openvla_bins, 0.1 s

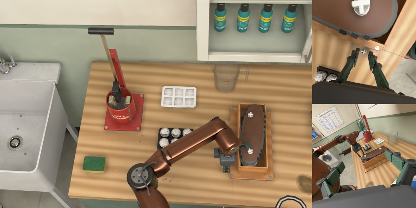R 663 109 1640, -90 -2 44, 30 -77 56, 138. L 294 256 1928, 10 44 89, -1 90 -44, 34. Camera 1872, -9 -48 -87

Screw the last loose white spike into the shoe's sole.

128 128 128 128 128 128 255 129 129 131 128 128 128 62
